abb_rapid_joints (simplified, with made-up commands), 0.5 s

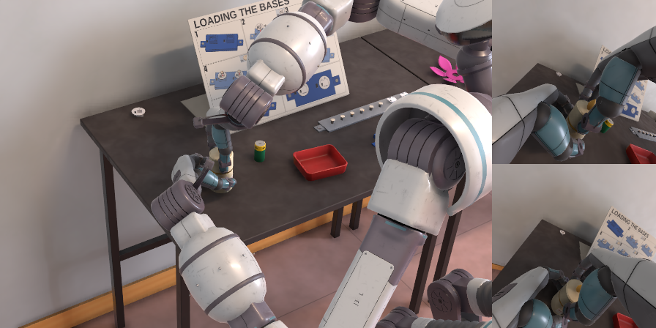R joints 137 -14 -98 96 73 -105 133, 559 331 89, 0 -1 -100, 90 -43 1, 45, tips 23 25 153, 30 91 155, 5 89 154. L joints 22 38 28 123 93 -69 26, 558 334 36, 0 -87 -49, -100 0 1, 47, tips 22 -26 153, 30 -92 155, 6 -94 154. Torso joints 268. Camera -585 1274 1214, 59 -53 -61, -64 -77 4
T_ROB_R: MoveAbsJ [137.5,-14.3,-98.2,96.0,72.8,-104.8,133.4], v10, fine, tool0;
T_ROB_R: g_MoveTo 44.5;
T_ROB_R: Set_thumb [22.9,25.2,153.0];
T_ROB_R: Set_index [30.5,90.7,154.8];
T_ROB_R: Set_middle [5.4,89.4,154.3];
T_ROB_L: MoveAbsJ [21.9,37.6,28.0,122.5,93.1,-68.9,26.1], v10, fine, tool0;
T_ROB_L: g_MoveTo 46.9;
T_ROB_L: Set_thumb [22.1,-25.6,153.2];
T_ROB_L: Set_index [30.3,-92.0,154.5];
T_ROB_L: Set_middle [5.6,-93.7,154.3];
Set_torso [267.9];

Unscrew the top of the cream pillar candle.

T_ROB_R: MoveAbsJ [133.3,-3.0,-95.6,108.2,57.3,-84.4,95.2], v100, fine, tool0;
T_ROB_R: g_MoveTo 29.9;
T_ROB_R: Set_thumb [21.7,51.3,147.0];
T_ROB_R: Set_index [29.9,71.5,150.6];
T_ROB_R: Set_middle [5.9,81.6,151.7];
T_ROB_L: MoveAbsJ [21.9,37.5,27.9,122.4,93.1,-68.9,25.9], v10, fine, tool0;
T_ROB_L: g_MoveTo 31.9;
T_ROB_L: Set_thumb [23.6,-53.1,146.3];
T_ROB_L: Set_index [29.9,-73.7,150.7];
T_ROB_L: Set_middle [5.8,-84.8,152.3];
Set_torso [268.8];
